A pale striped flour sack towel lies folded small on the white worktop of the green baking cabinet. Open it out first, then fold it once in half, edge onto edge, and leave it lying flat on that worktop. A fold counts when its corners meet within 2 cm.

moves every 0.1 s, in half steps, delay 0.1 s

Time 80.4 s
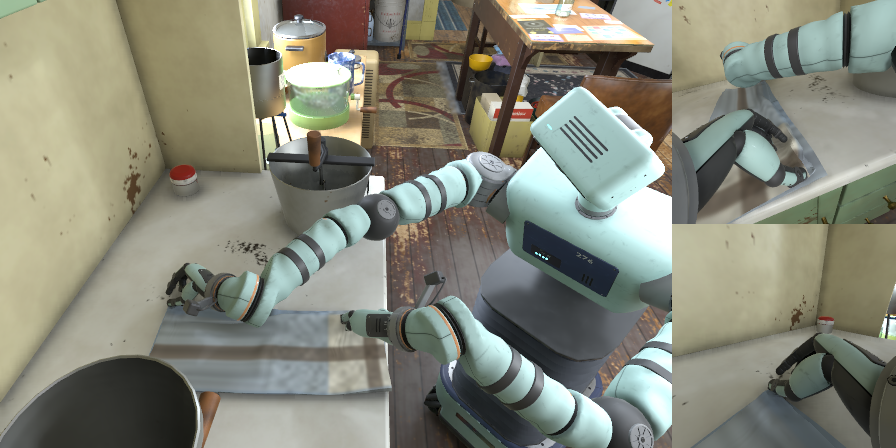C540 R426651375425566494470473591004t513527604i513551605m505537562e523628403 L515652362498582557600503499028t513489604i513432605m505464562e602652312

hold
hold
R501502498
hold
R501500498
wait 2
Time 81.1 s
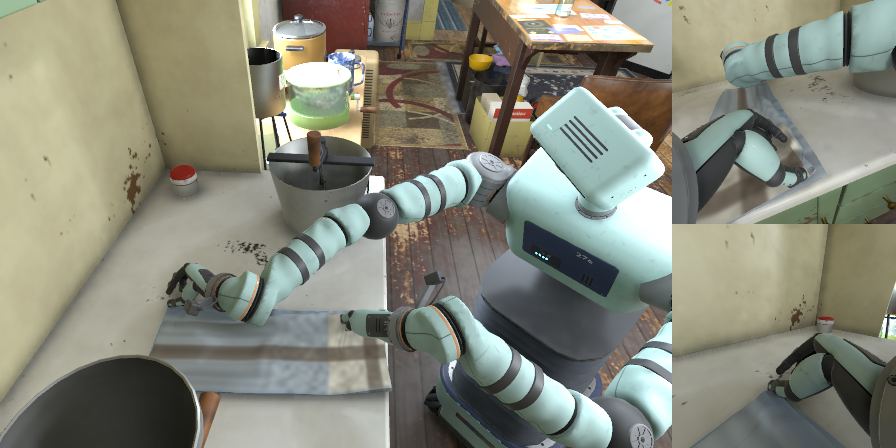C540 R426651376425566494470474592004t513527604i513551605m505537562e522628404 L515652362498582557600503499028t513489604i513432605m505464562e602652312

R503486495505498498500 L502500505
R507472492510498499500 L502500513
R510468490512496500500 L503500515
R512470486512496500500t500496500i499504500 L502500517
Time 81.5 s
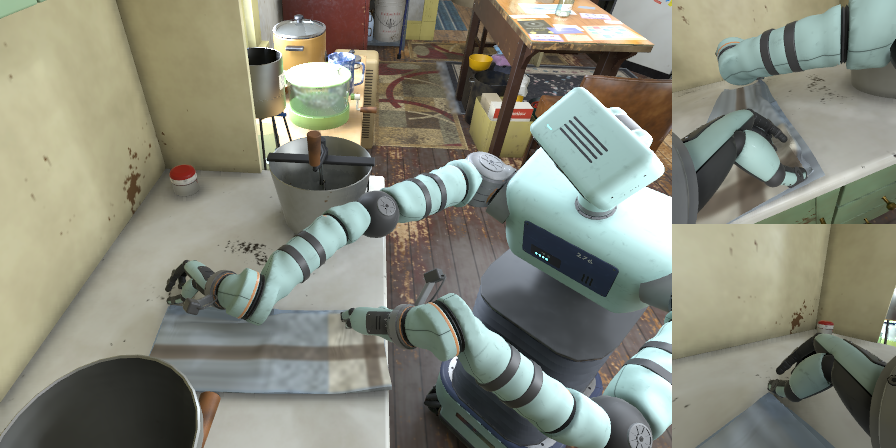C540 R427647375425566496468469590004t513527604i513551605m505537562e523625404 L515652364498582557600503499028t513489604i513432605m505464562e601652313

R518470480506496497500t500490500i499509500 L500500516
R525470471501494494500t500489500i499511500 L502498513
R535470462495492493500t500491500 L504484509
R540472456491492491500 L505468507
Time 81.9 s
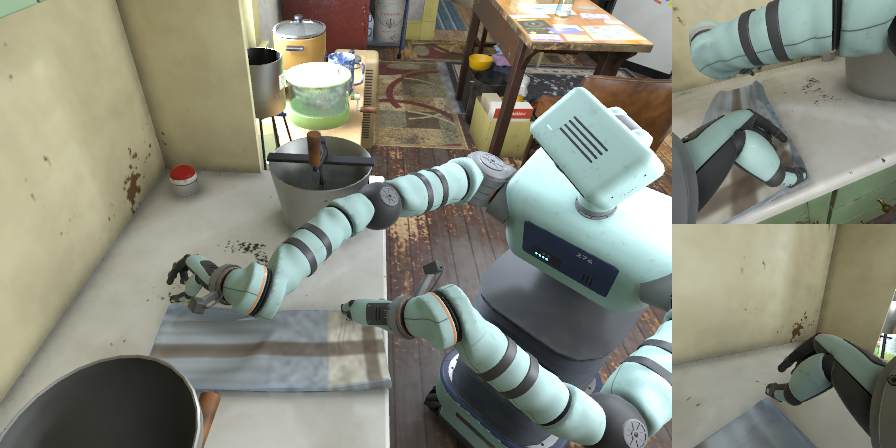C540 R432641370428569495463468587017t513519604i513560605m505537562e523619405 L515651368498582557600503499028t513489604i513432605m505464562e600651314

R543472455491494491500e509466500 L509462500502498501500
R541472454491494491500 L515462490502496501500
R542472452491492491500 L531470473507492499500
R541472454492492489500 L546478459510486499500
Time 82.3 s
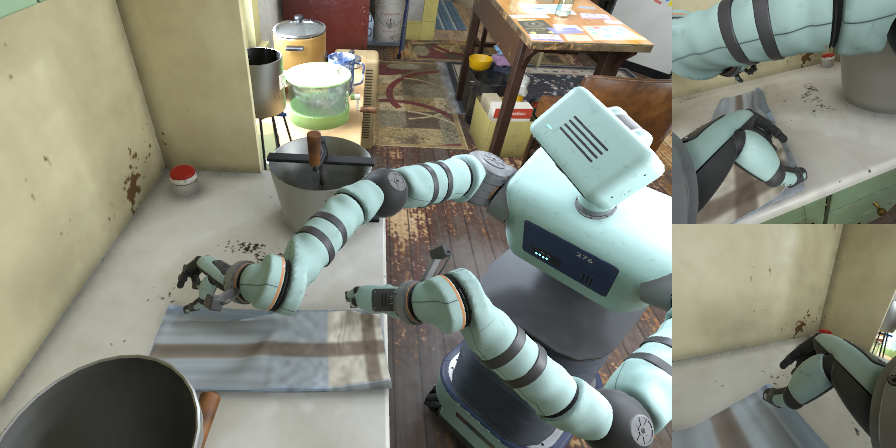C540 R442634360433573486457477587021t513516604i512563605m505537562e527612403 L518643367496581558600503502028t513489604i513432605m505464562e602647310

R541472454492492489500 L554484452512484500500
R539472455493492492500 L555486450512484500500
R523484471496496495500 L555486450513484498500
L555488450511484497500e543506464
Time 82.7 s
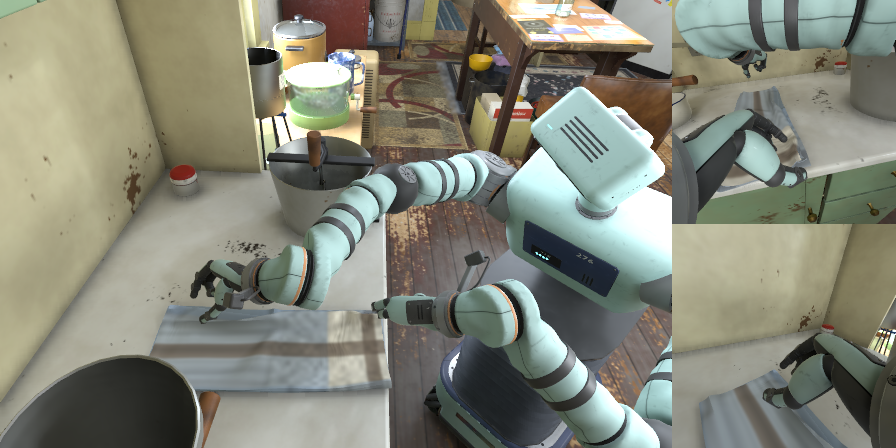C540 R450629351439576479451484585021t513515604i512563605m505537562e530609400 L528639359489577563599503513028t513489604i513432605m505464562e610649301

R499502497 L553488449511484497500
L548488454511486497500
L532492472507492499500
L511498488
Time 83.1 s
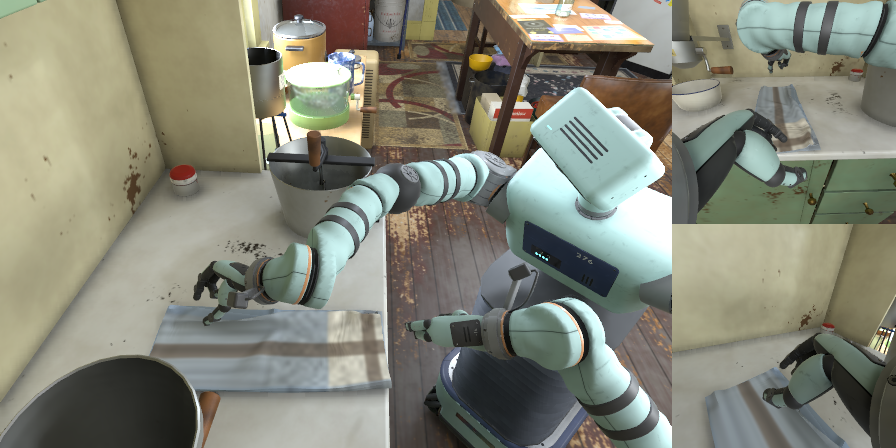C540 R451628351439576478450485585021t513515604i512563605m505537562e530609400 L540636349482571568597500526028t513489604i513432605m505464562e622650292

hold
hold
hold
hold
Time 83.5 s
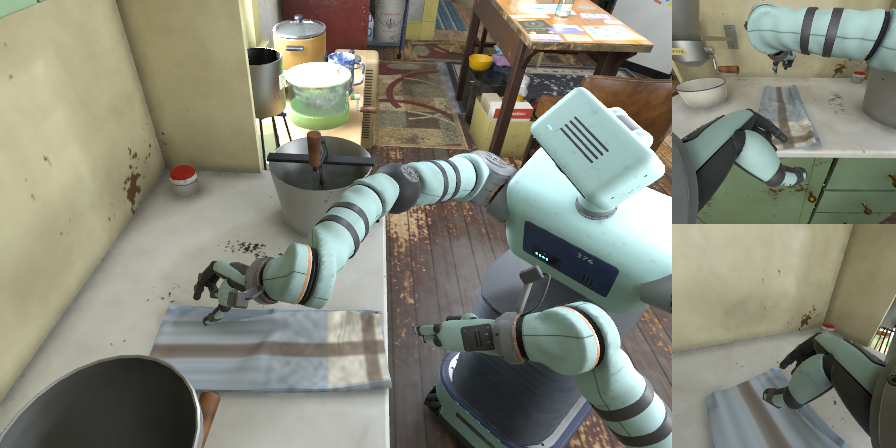C540 R451628351439576478450485585021t513515604i512563605m505537562e530609400 L541636348481571568596500527028t513489604i513432605m505464562e624651292

R498500495
hold
hold
hold
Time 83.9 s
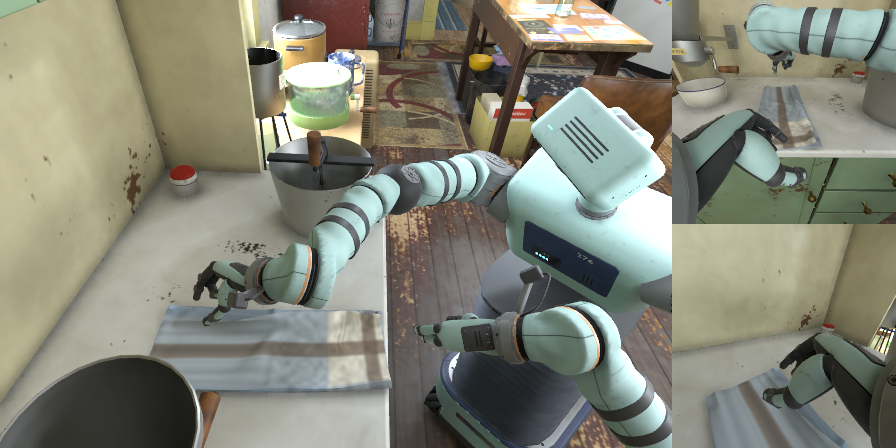C540 R451628351439576478450485585021t513515604i512563605m505537562e530609400 L541635348481571568596500527028t513489604i513432605m505464562e624650292

R483514506497502501500t500505500i500496500 L474506511496506498500t500506500i500495500
R467528518496504503500 L450510525492512498500t500511500i500489500
R459536525495504502500t500505500 L440510531489514499500t500515500i500485500
R460536526494504503500t500501500i501500500 L441510529489514499500i500489500
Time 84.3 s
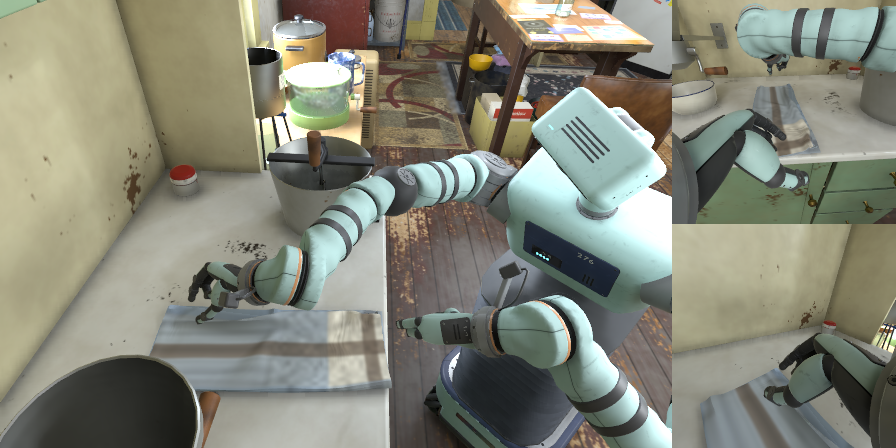C540 R446632354438575478452486587016t513519604i512560605m505537562e528611401 L534637351486574566598500520038t513495604i512425606m505464562e618649295

R464534524495506504500t501504499i501496499m500500499 L443510528489514499500
R464534524496506503500t500501500i500499500m501500500 L443510528491514500500
R463534521495504504500t500502500m501500500 L444512524491514500500
R462534523495504504500t500505499i500496499m500500498 L443514521493512501500
